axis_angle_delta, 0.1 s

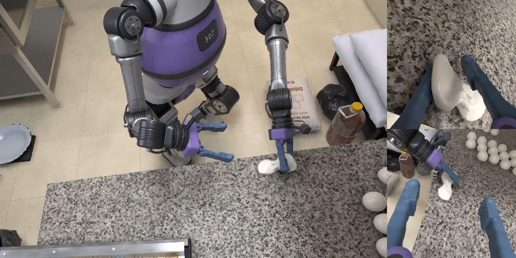R 494 -349 206, 61 64 -47, 73 -69 0, 85. L 645 -219 33, 57 -58 -58, -12 -76 64, 28. Camera 764 -701 960, -41 37 -83, 77 63 -9

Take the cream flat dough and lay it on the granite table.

right position: 0.0 0.0 0.0
left position: 0.2 0.2 0.1
